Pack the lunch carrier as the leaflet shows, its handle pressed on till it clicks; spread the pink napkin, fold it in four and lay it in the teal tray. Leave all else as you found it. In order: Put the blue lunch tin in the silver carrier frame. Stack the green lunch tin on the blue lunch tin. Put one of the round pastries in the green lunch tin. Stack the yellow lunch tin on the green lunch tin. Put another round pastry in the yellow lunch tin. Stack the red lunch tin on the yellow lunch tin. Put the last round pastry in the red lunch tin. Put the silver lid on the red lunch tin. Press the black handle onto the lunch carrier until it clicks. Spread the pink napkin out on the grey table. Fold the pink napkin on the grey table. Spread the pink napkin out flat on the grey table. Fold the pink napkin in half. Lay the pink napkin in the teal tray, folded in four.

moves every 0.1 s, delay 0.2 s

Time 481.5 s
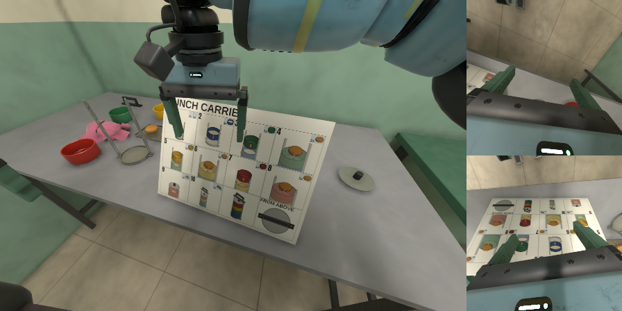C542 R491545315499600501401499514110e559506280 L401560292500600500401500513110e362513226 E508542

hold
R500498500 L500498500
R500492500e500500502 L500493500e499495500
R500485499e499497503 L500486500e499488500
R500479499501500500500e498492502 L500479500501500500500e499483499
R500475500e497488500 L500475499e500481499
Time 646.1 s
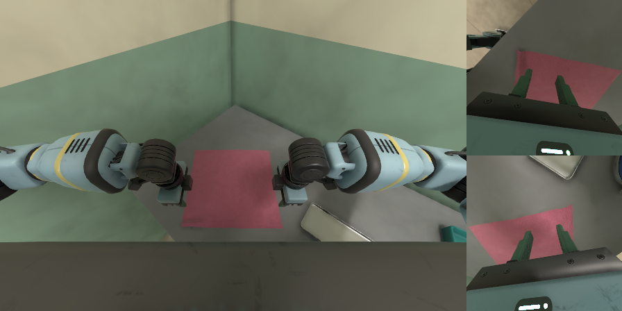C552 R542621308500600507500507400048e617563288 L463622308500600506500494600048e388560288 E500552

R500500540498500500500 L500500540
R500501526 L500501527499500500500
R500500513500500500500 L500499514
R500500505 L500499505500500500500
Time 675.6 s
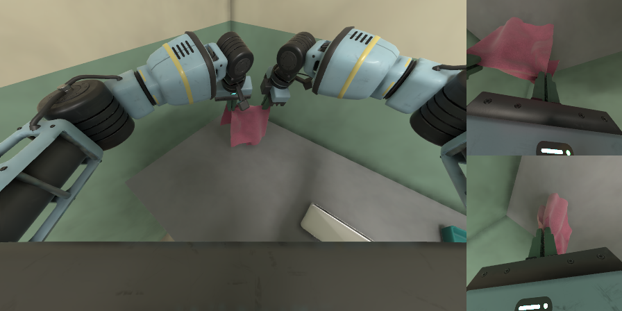C552 R532587376484592536512538408004e596538302 L500587372495592538401500487002e440545307 E500552

R495504447497502500500e519496490 L495505450497503500500
R495506446497503500500e516497491 L495507449497503500500
R494504447497503500500e512497493 L495505450497503500500
R494504446497503500500e510497494 L494505450497503500500
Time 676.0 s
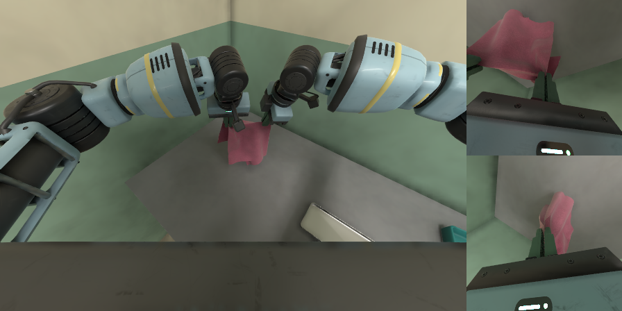C552 R530589354485593534508536407004e605535297 L498589352497593536400500492002e428547306 E500552

R495505447497503500500e508498495 L494505450497503500500
R495505448497502500500e504498497 L495505451497503500500
R495510450497502500500e503500499 L496510452497502500500
R497515457497502500500 L496515459497502500500
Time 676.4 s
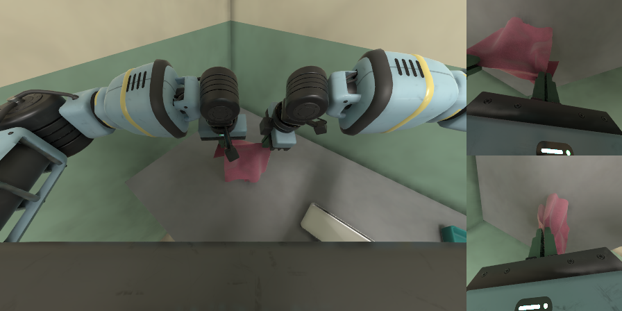C552 R528591332486594532503533406004e610534295 L496591331499594533400500496002e420549305 E500552

R498519474 L497520475497502500500
R498525492498501500500 L499525493
R499525513497501500500 L500525514497500500500
R499521530497500500500 L500521530497500500500
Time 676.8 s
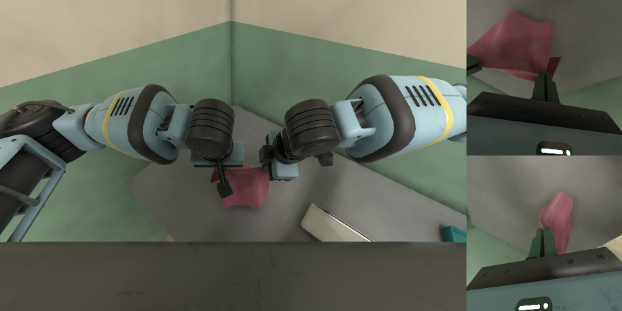C552 R526597315486595530501530405004e610536295 L494597314500595530400500500002e418553304 E500552

R499516539497499500500 L500517539497500500500
R500513541497499501500 L500512541497500500500
R500509542496500501500e490504506 L500508542497500500500e507499502
R500508543497500500500e486502508 L501507543497500500500e510497503
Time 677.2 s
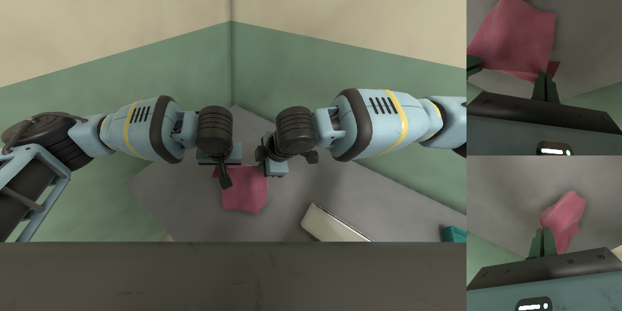C552 R526606324487596525500526403004e608542296 L494607324500597526400500500002e418558303 E500552

R499510541497500500500 L501510542497500500500
R500516539497500500500 L500516540497500500500
R500524538497500500500 L500524538497500500500
R500532536496500500500 L500532535496500500500
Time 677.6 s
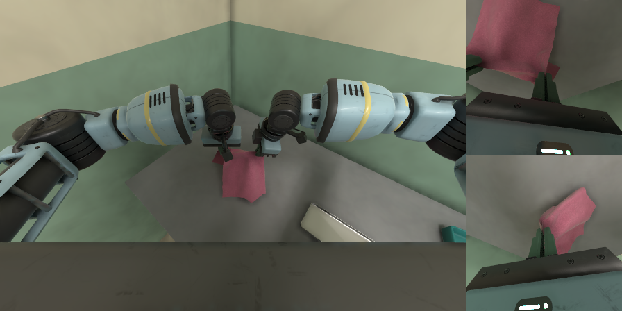C552 R526610342486597520500520402004e602544299 L494610342499598520400500499002e422558304 E500552

R500539531495500500500 L500540531496500500500
R500542526496500500500 L500542527496501500500
R500541520497500500500e474522504 L500541521497501500500
R500536515498500500500 L501536515498500500500
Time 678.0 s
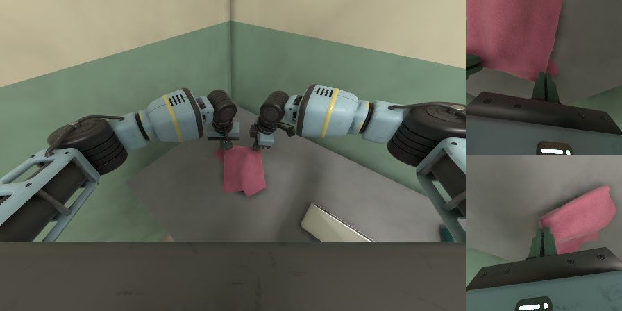C552 R526623358486598513501513401004e592553303 L494623357500599514400500499002e432564305 E500552

R499525510 L501526508
R499516504 L501516504
R500506502 L500507502500500500500
hold
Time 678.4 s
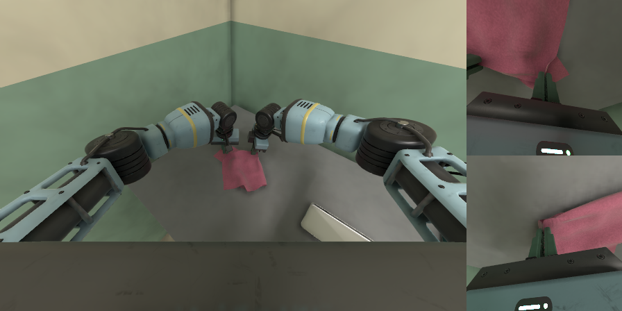C552 R526639364486599509501509400004e582562304 L494639364500600510400500500002e443570303 E500552

L500500500
hold
R500500500500501500526 L500500500500500500528
hold
